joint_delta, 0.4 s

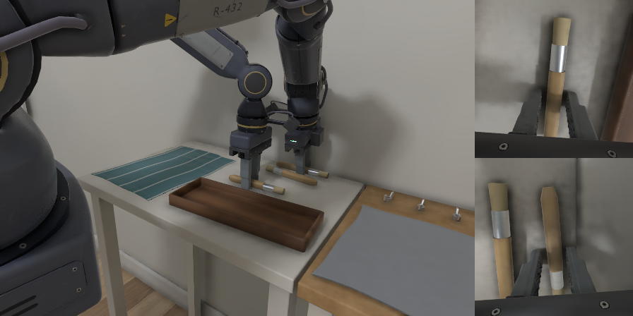R joints 4 74 17 54 -48 46 -70, 691 -133 18, 27 4 -96, 95 14 27, 27. L joints -21 78 11 61 -36 55 -30, 537 -84 12, 0 0 -100, -98 -18 0, 27. Torso joints 536. Camera 43 -472 296, 71 62 -34, 66 -75 3

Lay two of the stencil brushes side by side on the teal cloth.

R498497496508497491507485 L499496499506500499502487 T499
